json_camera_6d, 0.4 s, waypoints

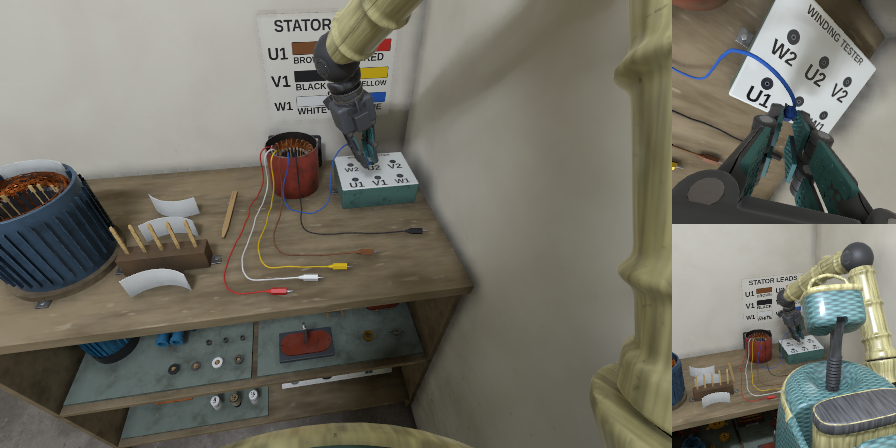R 70 -163 754, 29 62 72, 87 -49 7, 14. Camera 549, 0 -73 -68
{"arm": {"position": [0.070, -0.163, 0.754], "rotation": [-0.398, -0.610, 0.686, 0.869, -0.489, 0.069], "gripper": 0.014}}

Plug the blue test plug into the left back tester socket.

{"arm": {"position": [0.053, -0.198, 0.777], "rotation": [-0.116, -0.863, 0.491, 0.985, -0.162, -0.053], "gripper": 0.000}}
